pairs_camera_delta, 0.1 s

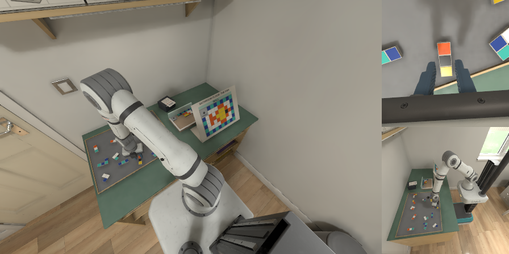R -344 200 837, 0 63 77, 96 -23 18, 29. Base. Head -36 51. Camera 827, 0 -63 -78

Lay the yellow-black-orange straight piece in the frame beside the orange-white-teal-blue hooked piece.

position x=+0 y=+9 z=+10
